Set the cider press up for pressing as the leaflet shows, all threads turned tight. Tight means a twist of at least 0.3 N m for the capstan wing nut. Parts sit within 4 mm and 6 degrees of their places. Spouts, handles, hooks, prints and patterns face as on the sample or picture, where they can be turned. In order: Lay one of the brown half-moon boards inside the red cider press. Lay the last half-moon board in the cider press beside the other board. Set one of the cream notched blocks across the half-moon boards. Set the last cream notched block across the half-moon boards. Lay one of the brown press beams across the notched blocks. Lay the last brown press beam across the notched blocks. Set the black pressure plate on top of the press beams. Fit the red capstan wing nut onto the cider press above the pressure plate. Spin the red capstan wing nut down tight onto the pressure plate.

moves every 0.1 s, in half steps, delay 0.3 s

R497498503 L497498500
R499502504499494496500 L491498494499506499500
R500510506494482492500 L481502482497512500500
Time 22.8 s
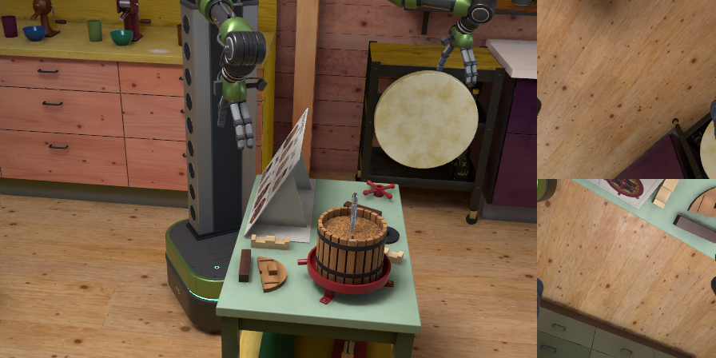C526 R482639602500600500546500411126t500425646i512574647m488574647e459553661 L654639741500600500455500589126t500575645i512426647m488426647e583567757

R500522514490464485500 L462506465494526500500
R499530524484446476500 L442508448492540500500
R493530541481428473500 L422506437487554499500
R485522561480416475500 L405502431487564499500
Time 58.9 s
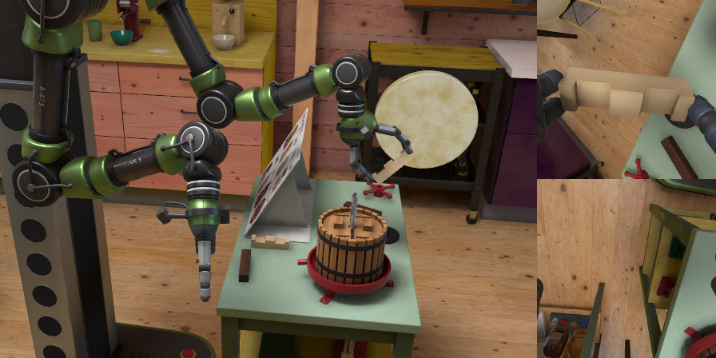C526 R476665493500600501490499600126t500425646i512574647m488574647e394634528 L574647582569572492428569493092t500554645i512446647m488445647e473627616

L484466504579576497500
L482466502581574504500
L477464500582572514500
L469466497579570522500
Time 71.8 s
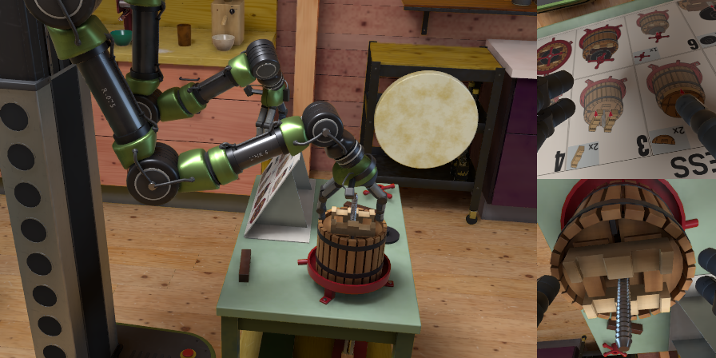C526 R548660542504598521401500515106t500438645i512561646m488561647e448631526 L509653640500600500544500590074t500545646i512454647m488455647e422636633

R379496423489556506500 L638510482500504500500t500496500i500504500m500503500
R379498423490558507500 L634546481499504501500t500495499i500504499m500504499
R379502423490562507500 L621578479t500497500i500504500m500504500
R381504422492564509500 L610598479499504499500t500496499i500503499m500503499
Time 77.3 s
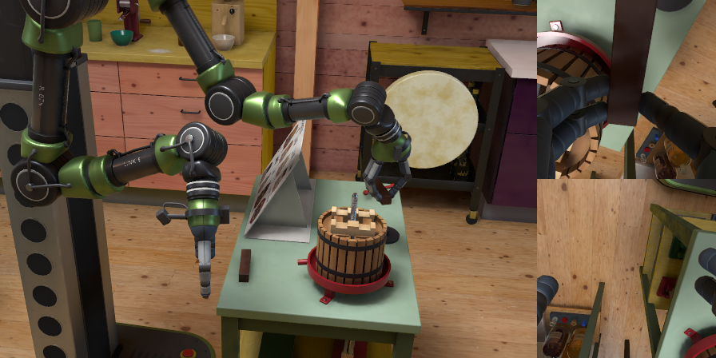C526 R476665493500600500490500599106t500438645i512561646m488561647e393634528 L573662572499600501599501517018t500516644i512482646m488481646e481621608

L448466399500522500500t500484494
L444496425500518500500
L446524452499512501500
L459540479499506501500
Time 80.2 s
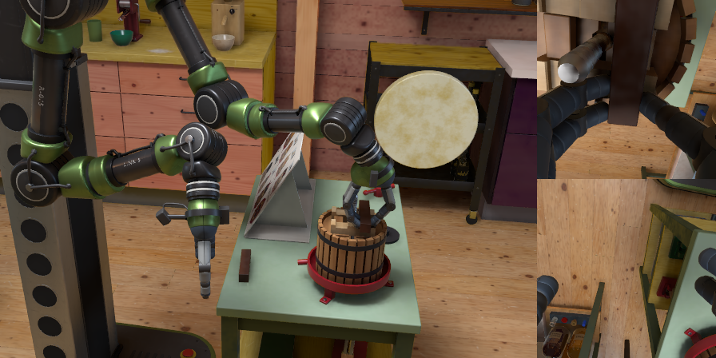C526 R476665493500600500490500599106t500438645i512561646m488561647e393634528 L558664542498600503600502492018t500517645i512482646m488481646e476619597

L497460503500498500500t500499500i500499500m500499500
L489434506500484500500t500509500i500492500m500492500
L476418510500464500500t500518500i500484500m500484500
L458422514500438500500t500526501i500476500m500476500
L445438519500416500500t500529500i500473500m500472500
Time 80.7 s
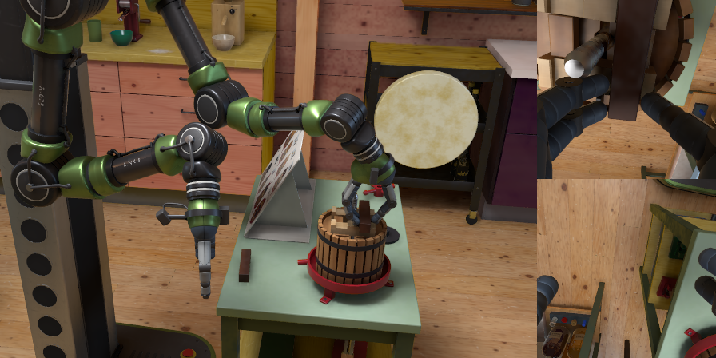C526 R476665493500600500490500599106t500438645i512561646m488561647e393634528 L558661542498600503600502492025t500520645i512478647m488478646e476619597

L438462520500402500500t500529500i500471500m500471500
L437482522497396497500t500526500i500474500m500474500
L432500523487402485500m500484499
L429512526474408469500
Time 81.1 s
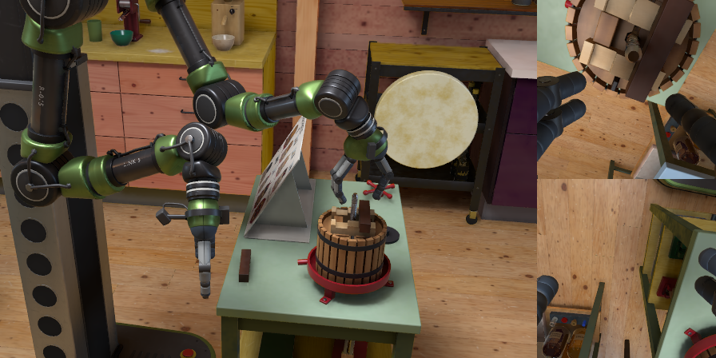C526 R476665493500600500490500599106t500438645i512561646m488561647e393634528 L552648544497600501597502524069t500543646i512457647m488457647e475618594

L429524526460416461500
L432530526446422461500m500499500
L439532525436426471500
L448532522431428482500
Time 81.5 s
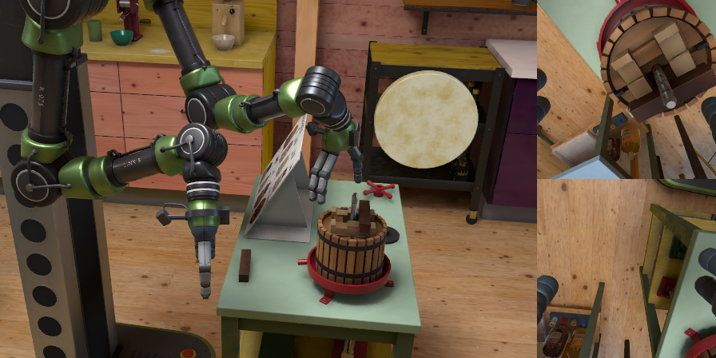C526 R476665493500600500489500599106t500438645i512561646m488561647e393634528 L541647547507600494566500575120t500569646i512432647m488433647e469622596

L456530519428426496500
L462528516428424508500
L468526513431422519500
L469524512435422526500
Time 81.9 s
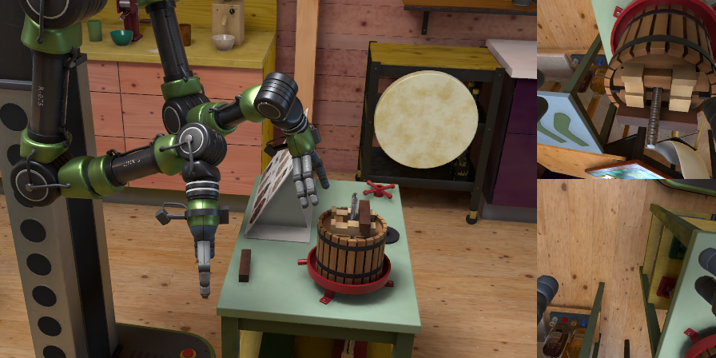C526 R476665493500600500490500599106t500438645i512561646m488561647e393634528 L530652551535588469527522594121t500569646i512431647m488431646e453632611

L473524510441420534500
L475522509445420541500
L475522509451418547500
L475522509457418553500
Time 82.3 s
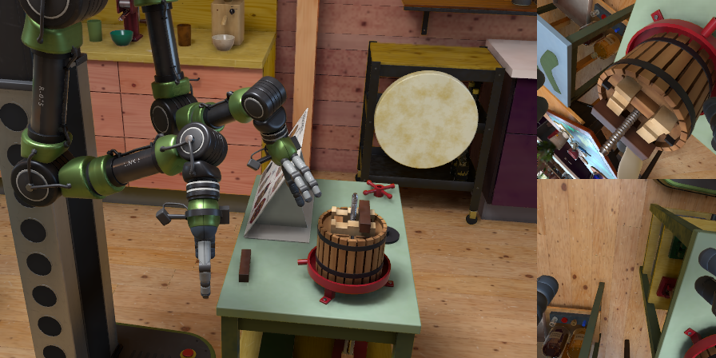C526 R476665493500600500490500599106t500438645i512561646m488561647e393634528 L524657552548575454481560577121t500569646i512431647m488431647e444636621

L473522507464418557500
L473524507471420561500
L472526506481420565500
L473528507489422568500
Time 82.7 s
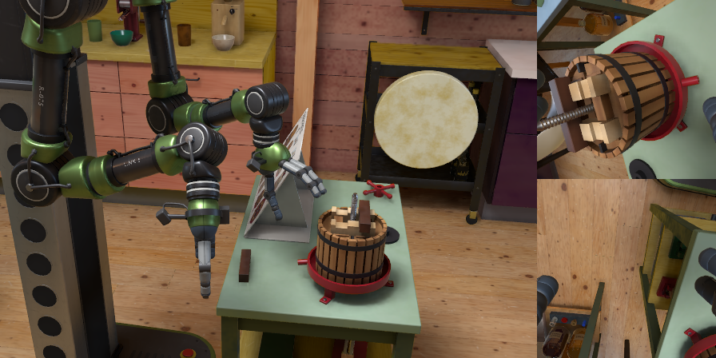C526 R476665493500600500490500599106t500438645i512561646m488561647e393634528 L520661554551573456434567534121t500569646i512431647m488431647e441636625

L469534506501422571500
L466538509512424571500
L460544509525424566500
L459548510530422558500
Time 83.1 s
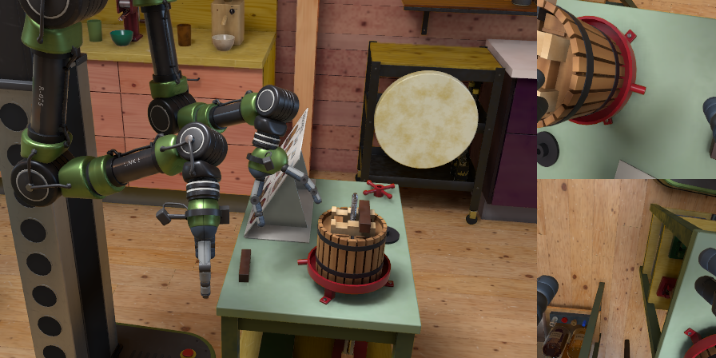C526 R476665493500600500490500599106t500438645i512561646m488561647e393634528 L515666555539586468408537486121t500569646i512431647m488431647e443636625

L458550509524414544500
L456548510516406527500
L455550514507400513500
L453552516501400504500
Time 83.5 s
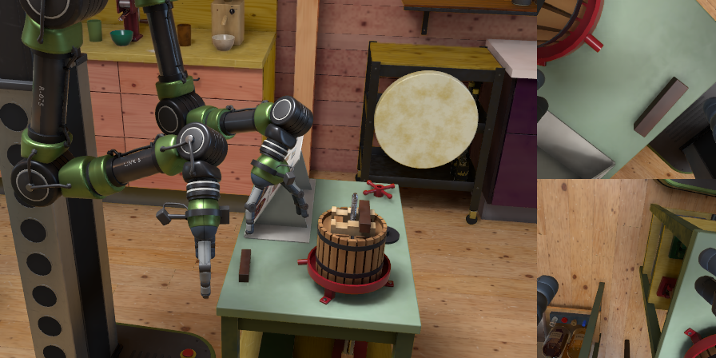C526 R476665493500600500490500599106t500438645i512561646m488561647e393634528 L509674557511599491417504445121t500569646i512431647m488431647e448635621

L448562516499408501500
L445568516497424500500
L453562513499450499500
L466546512499474499500
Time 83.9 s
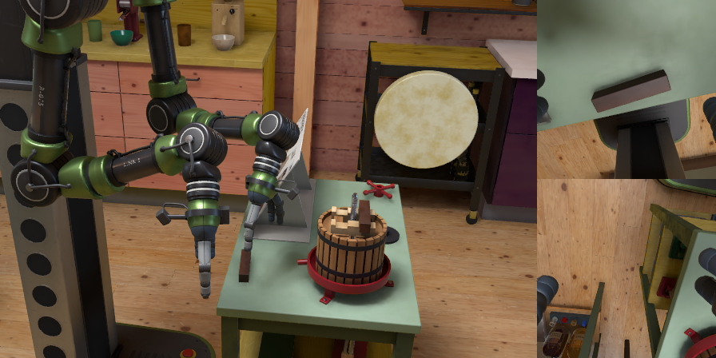C526 R476665493500600500489500599106t500438645i512561646m488561647e393634528 L501683559500600501462501407121t500569646i512431647m488431647e439637627

L480526506
hold
hold
hold
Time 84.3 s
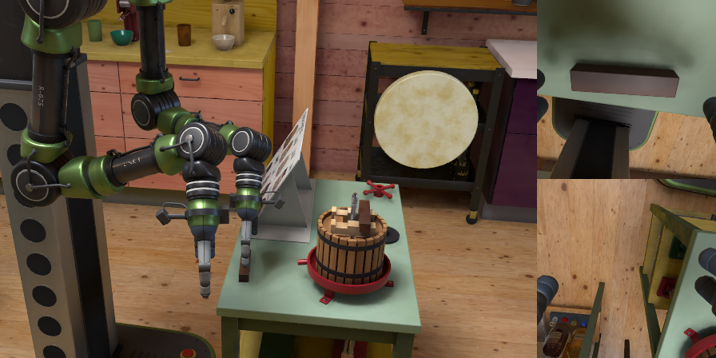C526 R476665493500600500490500599106t500438645i512561646m488561647e393634528 L493694561500600501497501400121t500569646i512431647m488431647e429637636

hold
hold
hold
L500500500
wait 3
L499512501
L499526501
L499540501
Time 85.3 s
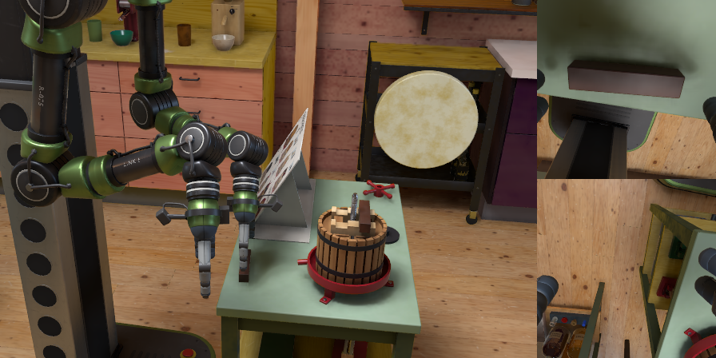C526 R476665493500600500490500599106t500438645i512561646m488561647e393634528 L492696561500600500498500400121t500569646i512431647m488431647e428637637

L499544501t500497500i500503500m500504500
L499540501t500490500i500511500m500510500
L499530501t500497501i500501501m500503501
L499516501t500499499i500500499m500502500
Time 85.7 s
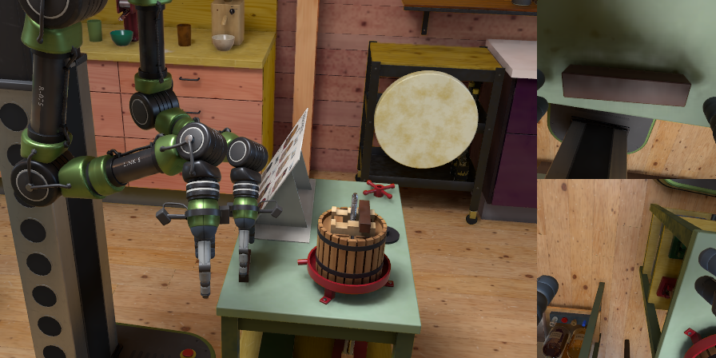C526 R476665493500600500490500599106t500438645i512561646m488561647e393634528 L492701562500600500498500400121t500569646i512431647m488431647e428637637

Lt500497499i500502499m500504500
Lt500497499i500502499m500503499
Lt500496500i500504500m500504500
Li500501500m500501500
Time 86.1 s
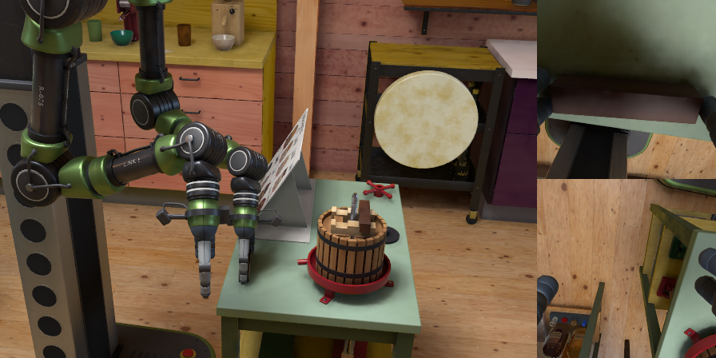C526 R476665493500600500490500599106t500438645i512561646m488561647e393634528 L492706562500600500498500400112t500565646i512435647m488437647e429637636

Lt500493501i500504501m500505501
Lt500489502i500507502m500509502
L499496499t500488502i500509502m500510502
L499482499t500488501i500510501m500512501
L500460500m500512501
L506426500
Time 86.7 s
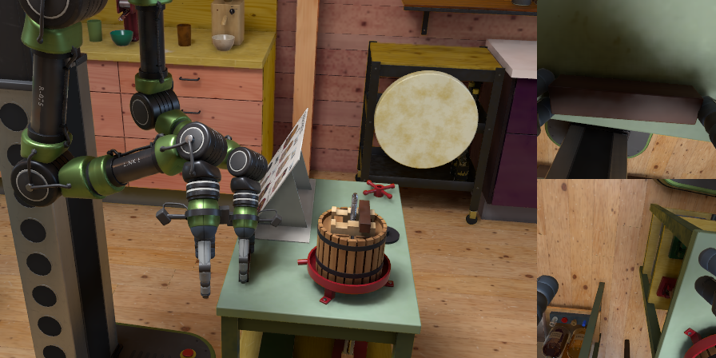C526 R476665493500600500490500599106t500438645i512561646m488561647e393634528 L492706562500600500498500400105t500561645i512439647m488439647e429637636

L516398498500502500500m500511501
L535378495500506500500
L554372491500508500500
L575376487501508501500
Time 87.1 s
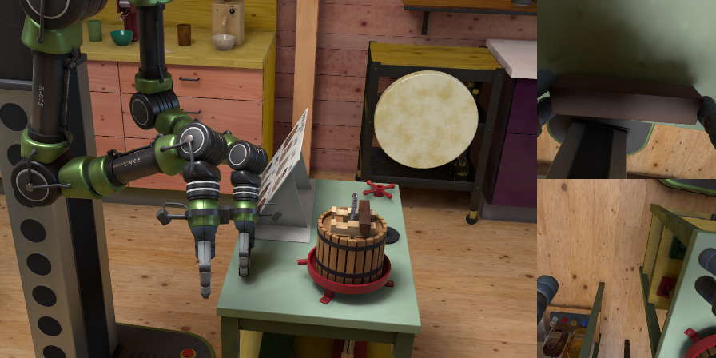C526 R476665493500600500490500599106t500438645i512561646m488561647e393634528 L492700561500600500498500400103t500560645i512440647m488440647e428637637

L590386485501508501500
L606400484501508501500
L616412482
L626426481500506500500
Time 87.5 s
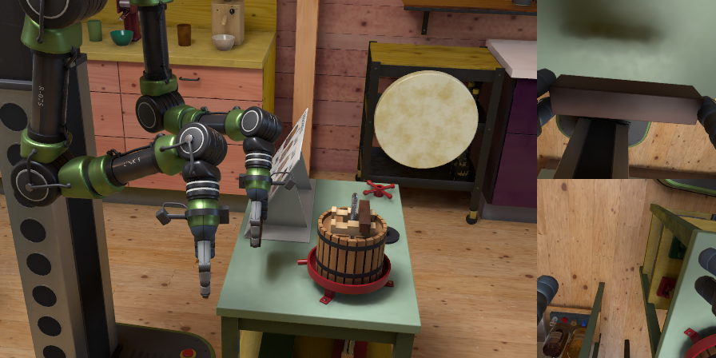C526 R476665493500600500490500599106t500438645i512561646m488561647e393634528 L501678560500600500494500400103t500560645i512440647m488440647e435637631

L630438479500506500500
L627458479
L620478481
L590498485
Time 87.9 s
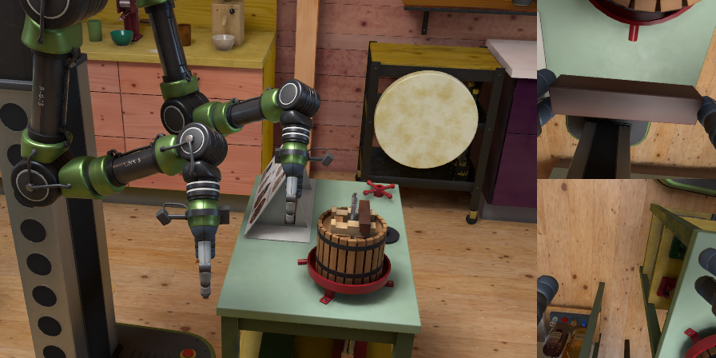C526 R476665493500600500490500599106t500438645i512561646m488561647e393634528 L521662557499600500490500400103t500560645i512440647m488440647e454634619

L561510492501498499500
L528510497
hold
hold
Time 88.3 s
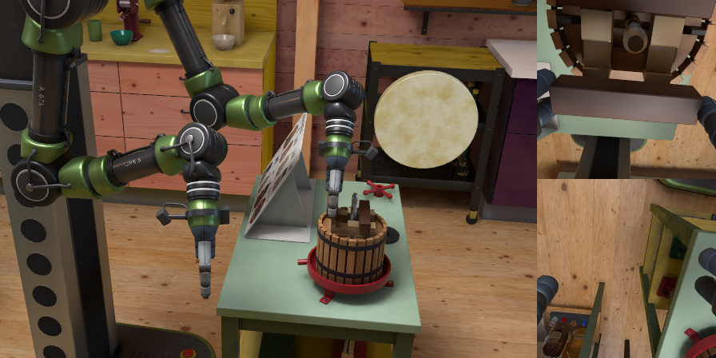C526 R476665493500600500489500599106t500438645i512561646m488561647e393634528 L542657553499600501488500401103t500560645i512440647m488440647e473626610

L499500501499500499500
hold
hold
L499504501
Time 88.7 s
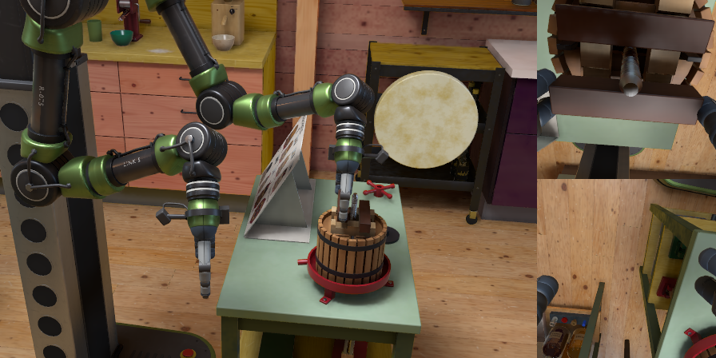C526 R476665493500600500489500599106t500438645i512561646m488561647e393634528 L546659553499600501489501401103t500560645i512440647m488440647e475624609

L499512499
L497520500
L497524500
L499520501
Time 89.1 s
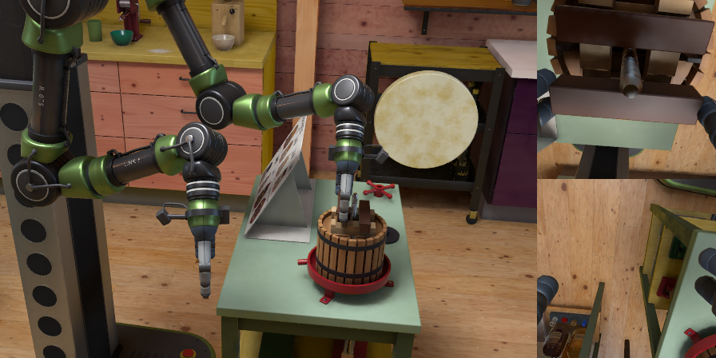C526 R476665493500600500490500599106t500438645i512561646m488561647e393634528 L546659553499600501489501401103t500560645i512440647m488440647e475624610

L499514501
hold
hold
hold
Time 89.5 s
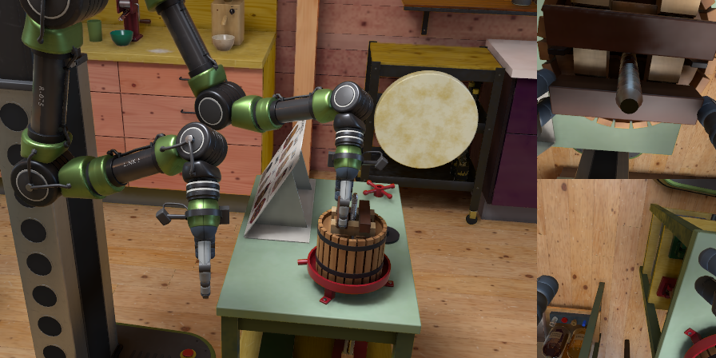C526 R476665493500600500490500599106t500438645i512561646m488561647e393634528 L546663552499600501489501401103t500560645i512440647m488440647e474625610

L499500501t500491502i500506501m500508502
Lt500497500i500502500m500503500
Lt500501500i500499500m500499500
L499498501t500502500i500498500m500498500
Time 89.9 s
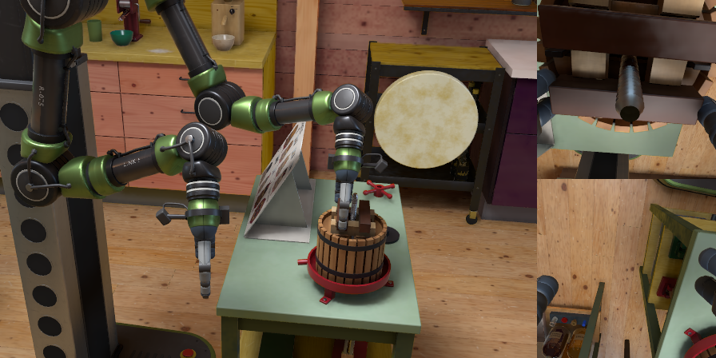C526 R476665493500600500490500599106t500438645i512561646m488561647e393634528 L546664552499600501489501401103t500560645i512440647m488440647e474625610

L499490501t500503500i500497500m500497500
L499480501t500504500i500496500m500496500
L499466501t500506500i500496500m500495500
L500454503
L506440506500498500500m500498500
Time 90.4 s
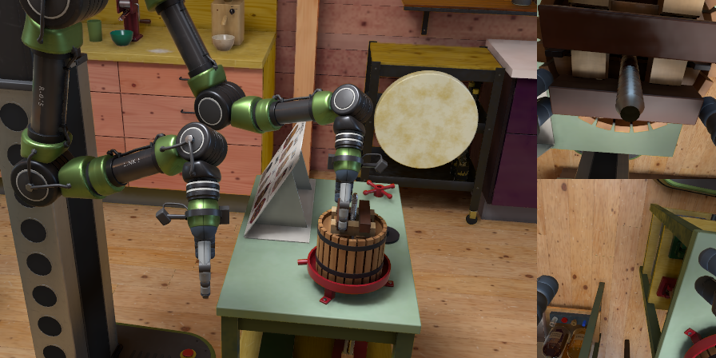C526 R476665493500600500490500599106t500438645i512561646m488561647e393634528 L546664553499600501489501401109t500563645i512437647m488437647e474625610

L513434510500496500500
L523438517500492500500t500499500
L530450527500488500500t500494500i500504500m500505500
L538466538500484500500t500487500i500512500m500513500
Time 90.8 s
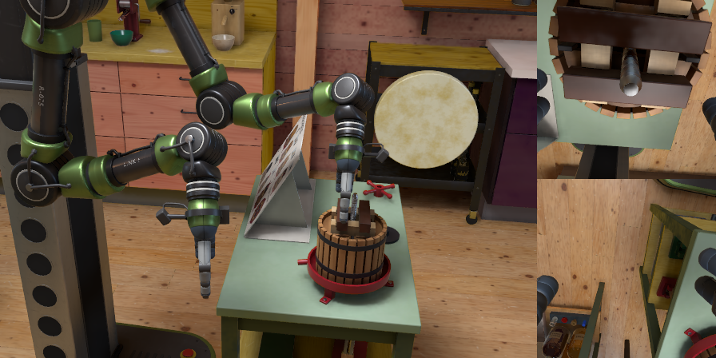C526 R476665493500600500490500599106t500438645i512561646m488561647e393634528 L547657553499600501489501401119t500569645i512433647m488433646e476624609

L546482548500482500500t500487500
L550502558500480500500t500487500i500511500m500512500
L553516563500478500500t500487500i500512500m500512500
L550532566500476500500t500487500i500512500m500513500
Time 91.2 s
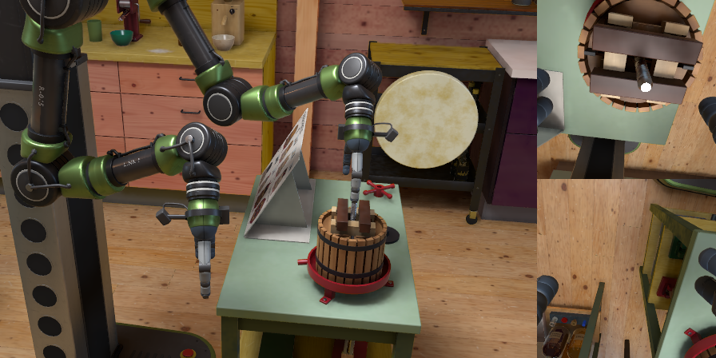C526 R476665493500600500490500599106t500438645i512561646m488561647e393634528 L552648557499600501496501400109t500563645i512437647m488437647e480621609

L547540566500476497500t500487500i500512500m500512500
L543548565500476497500t500487500i500512500m500512500
L539552563500478497500t500488500i500512500m500512500
L537558562501478499500t500495500i500512500m500511500
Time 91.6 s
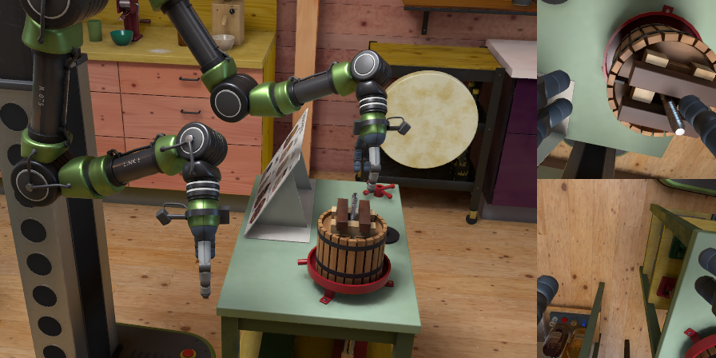C526 R476665493500600500490500599106t500438645i512561646m488561647e393634528 L561650567499600500509500400078t500547645i512452647m488453646e483620613

L533560561501480499500t500495500i500505500m500505500
L530562558500480500500t500497500i500505500m500505500
L529564556499482499500t500496500i500502500m500502500
L527568555500482497500t500498500i500503500m500502500
